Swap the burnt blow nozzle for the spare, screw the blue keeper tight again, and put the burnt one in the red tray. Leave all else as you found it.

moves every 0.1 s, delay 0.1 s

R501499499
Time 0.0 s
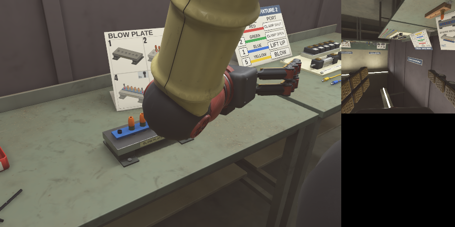C530 R545550385558510581418508557132e531453283

B501496500
B503487500
B506474500
B508460500
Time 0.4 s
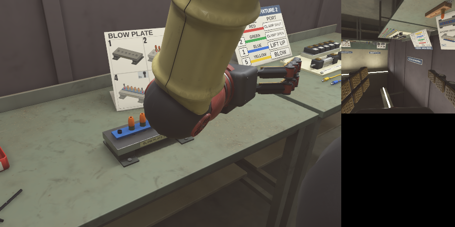C530 R546550389558510581418508557132e533453288

B510449500
B512441499
B514436499
B514435500
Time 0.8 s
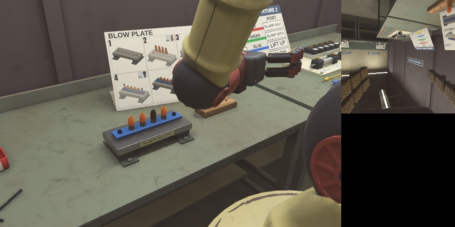C530 R557551411558510581419508557132e542453309

B514437500
B512442500
B511449499
B508460500
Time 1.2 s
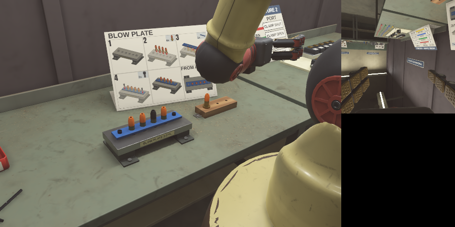C530 R566551434558511581419508557132e552453331

B506473500
R499497496 B502488500
hold
hold
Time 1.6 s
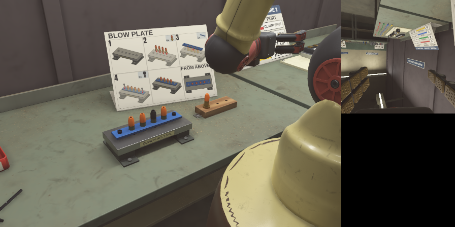C530 R569551440558510581419508557132e555453337

hold
hold
R502500502
hold
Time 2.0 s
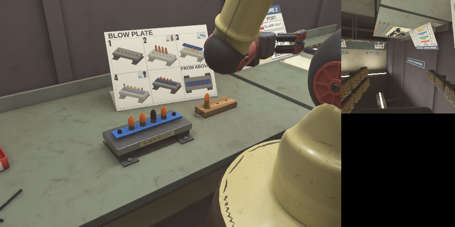C530 R569551440558510581419508558132e554453338

R503501497500502502500
R505504495499504505500
R506508494498506508500
R508512492497508510500
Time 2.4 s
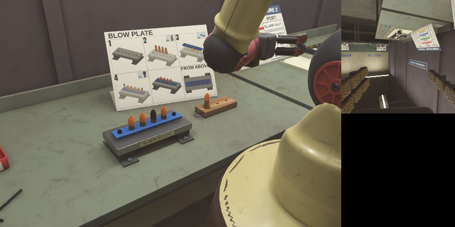C530 R570552438561515578421504561132e554453338

R508516490496510513500
R508519487496512516500
R505522484496514519500
R501525481496516521500
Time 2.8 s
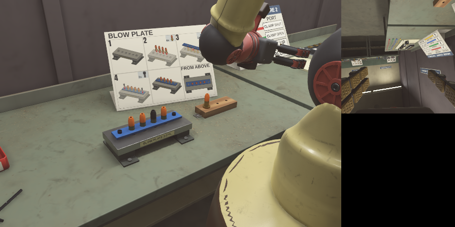C530 R573561433568532566433491573132e554452337

R495527480496517524500
R489529478496518526500
R481528477497520528500
R473527477497521529500
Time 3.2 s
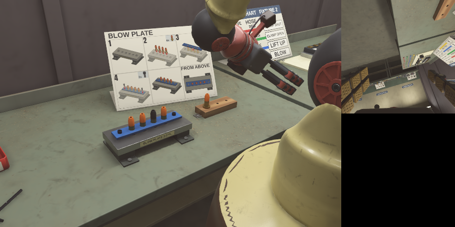C530 R568572425567557548460473588132e554450338

R465526479498521531500
R457522481499522532500
R451517484499523532500
R445512488500522532500
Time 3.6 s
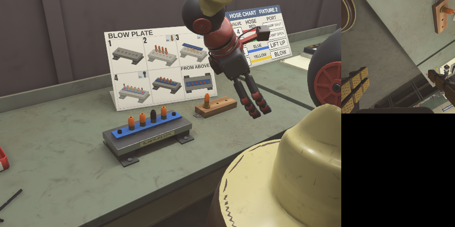C530 R551582418549582530503464593132e554447338

R442507493500522531500
R441501497501522530500
R441495502501522529500
R444491505501520528500
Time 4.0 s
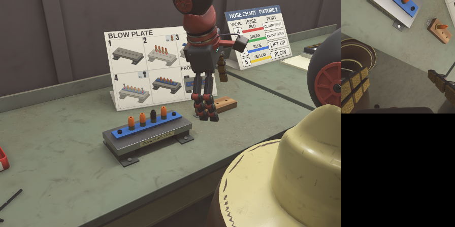C530 R526584417520595523545470584132e553445338

R448488508501519526500
R453485510501517523500
R459484510501515520500
R466484510501513518500
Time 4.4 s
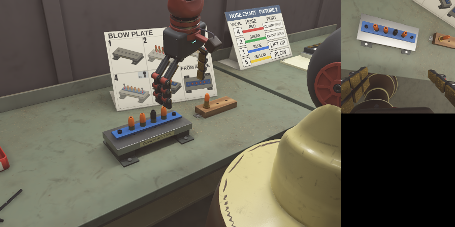C530 R507579421496597524572486568132e553444338

R473485509501511515500
R480487508501509512500
R486490506501506508500
R493494504501503505500
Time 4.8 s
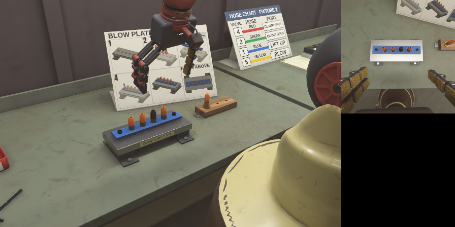C530 R497574425484595527582498557132e554443338

R498497501
hold
R501498499500500500500
hold
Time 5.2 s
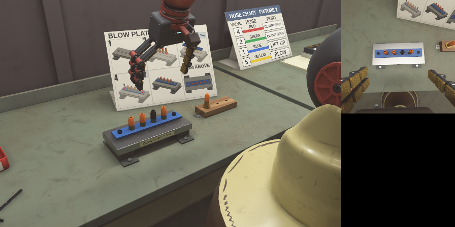C530 R497574425482595527583499556132e554443337

R500498500500500500460
R494496500499501500460
R487493501497503499460
R476495502495505499500
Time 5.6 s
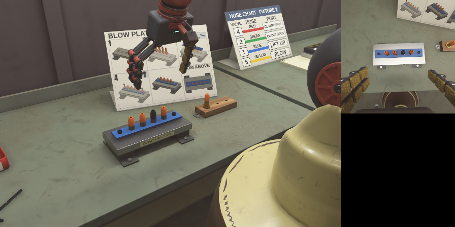C530 R494572426483595526584500555129e552443339

R467500503492507499460
R459506504490510498460
R456509505489512497460
R460512503488511495460
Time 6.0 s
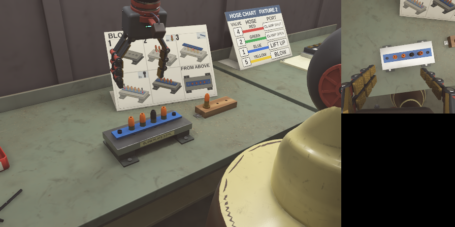C530 R478575428490598515590503543096e540446352

R467511502488509494460
R477511501490506494460
R485509501493504496460
R492507500496502498460
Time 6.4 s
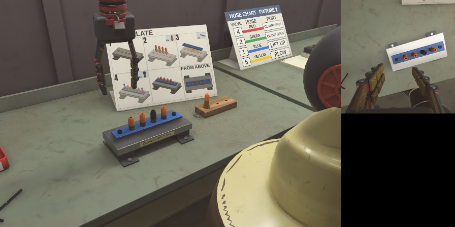C530 R467580429499600501594500533059e527452364

R496504499498501499461
R499501499
hold
hold
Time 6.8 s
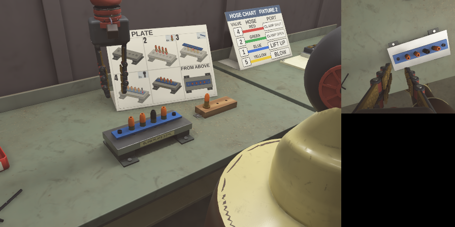C530 R466581429500600500595500532023e525453366

hold
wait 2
R502498500
R502497500
R502497499
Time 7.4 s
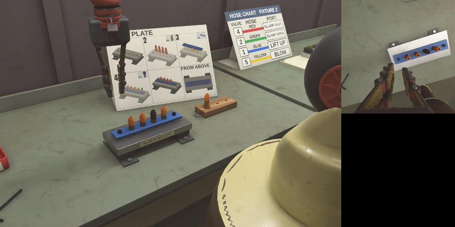C530 R466581429500600500595500532020e525453366

hold
hold
hold
R501501500
R501507500
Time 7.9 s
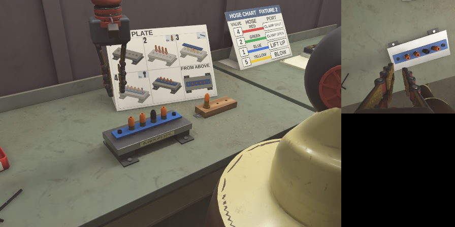C530 R466581429500600500595500532020e525453365

R501513500
hold
hold
hold
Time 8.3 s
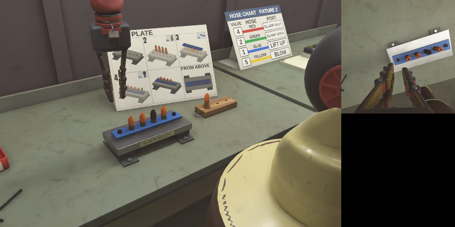C530 R466585430500600500595500532020e524454367

R502498498
hold
hold
hold
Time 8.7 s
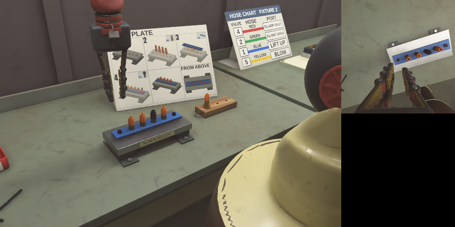C530 R466585429500600500595500532020e524454367

hold
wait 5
R501507499
R501516499
R501525499
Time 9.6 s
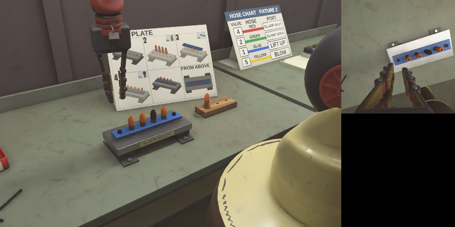C530 R466588429500600499595500532020e523456368

R500529500
R501532499
R501532499
R502531499
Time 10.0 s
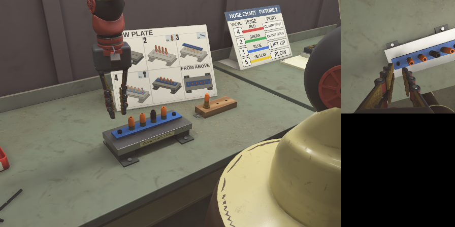C530 R466601429500600499595500532020e519462372

R502530499
R501524500
R500518500
R501511499
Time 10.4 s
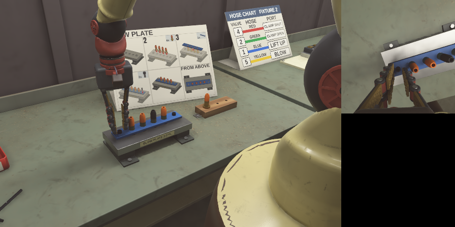C530 R466612429500600499595500532020e516467376

R501507499
R501502499
hold
hold
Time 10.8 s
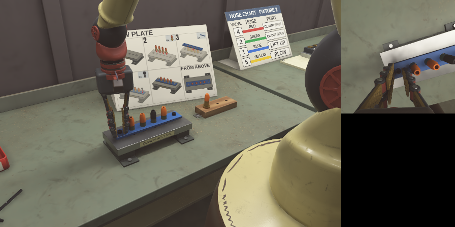C530 R466613429500600500595500532020e515468376

R501500499500500500490
R501499499500500500490
R501498499500500500490
R501498499500496500500
R502498499500477500500
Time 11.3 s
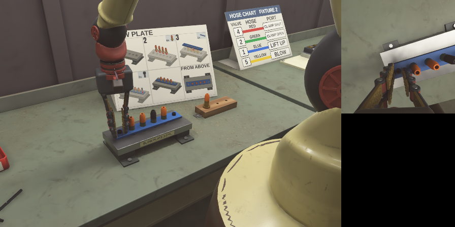C530 R466613429500600500595500533017e515468376

R501498499500456500486
R500498499500443500500
R500498498500440500500
R501498498500440500500
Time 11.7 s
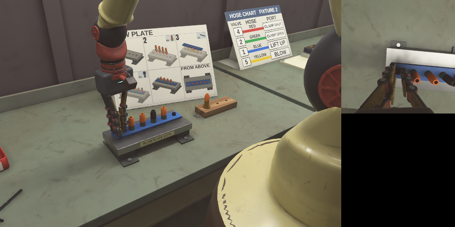C530 R466613430500600500559500581011e515468376

R501498498500440500500
R500498498500440499500
R500498498500440499500
R500498498500440500500
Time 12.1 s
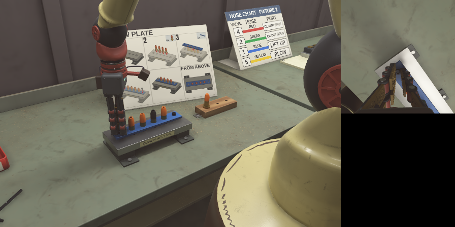C530 R466613430500600500479500598011e515467376

R501498497500440500500
R501498497500440500500
R501497497500440499500
R501497497500440499500
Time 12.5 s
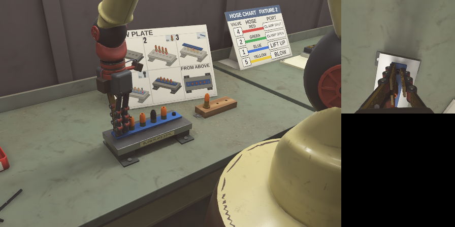C530 R466613430500600500413500550010e515467376

R501498497500440500500
R501498497500440500500
R501498497500444500500
R501498497499463499500
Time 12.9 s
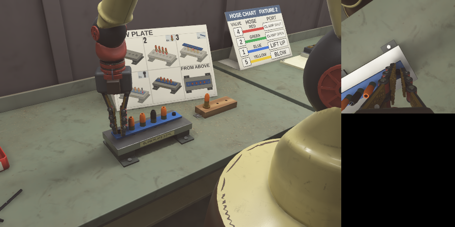C530 R465613430500600501405500469010e514467376

hold
Re502508498
hold
Re501507498
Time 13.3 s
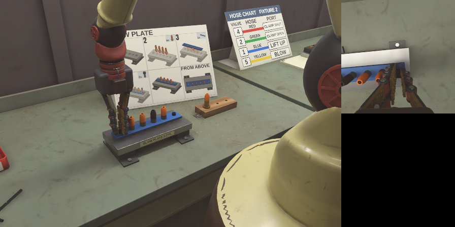C530 R465613430500600500414500449010e515467376

R501498498500500500500
hold
R501498498500500500514
R501498498499500500510
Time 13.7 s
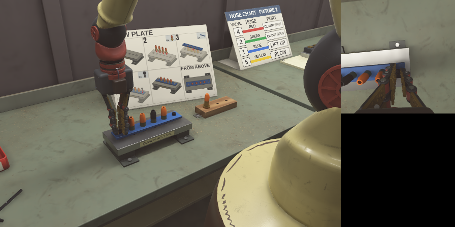C530 R465613430500600501414501449010e515468376

hold
hold
R501498498500500500500
hold
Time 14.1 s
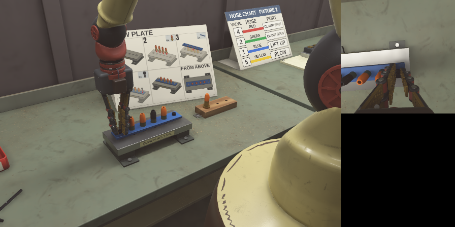C530 R465613429500600500414500449019e515468376

R501497498500503500500
R501493499500515500500
R500490501500528500500
R499490500500536501500
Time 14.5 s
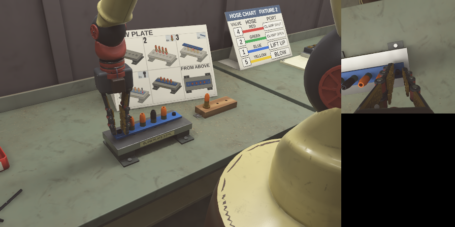C530 R465611429500600500406500466020e516467375

R498494498500539501500
R498496498500546500500
R499498499500554500500
R500498500500559500500
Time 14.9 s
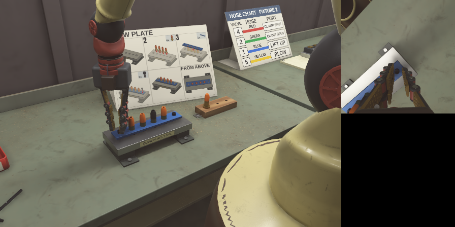C530 R465610429500600500404500530020e515466375

R501498500500561501500
R501498500500561501500
R502499500500561501500
R501499500500560500500
